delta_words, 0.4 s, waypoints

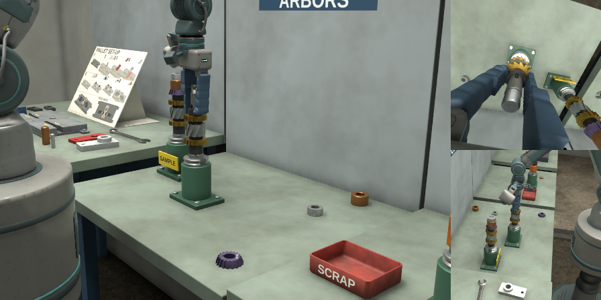R -84 236 1288, -1 100 2, -56 -2 82, 34. Base. Camera 473, 0 26 97, 100 0 0

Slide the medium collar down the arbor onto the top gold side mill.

R left 2 up 1 away 1 tipaway 0 open 13 B500500500
